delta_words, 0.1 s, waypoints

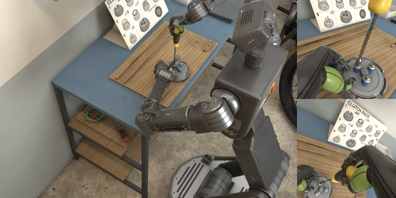R 143 1159 1328, -2 100 1, -59 -2 81, 20, tips 11 31 124, 22 62 125, 4 70 128, -14 61 123, -28 58 109. L 130 1378 1306, 52 76 40, 61 1 -80, 10, tips 19 -29 124, 17 -63 125, 7 -44 73, -10 -41 65, -21 -39 59. Base. Camera 1434, 1 78 63, 100 -1 0

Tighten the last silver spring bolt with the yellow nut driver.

R left 1 down 2 near 6 ccw 6 close 15t508520494i498491497m501486495r501495499l500500500 L left 1 down 12 near 3 tipnear 1 tipright 1 open 3t497502500i498497501m500500500r500500499l500500500 B500500500
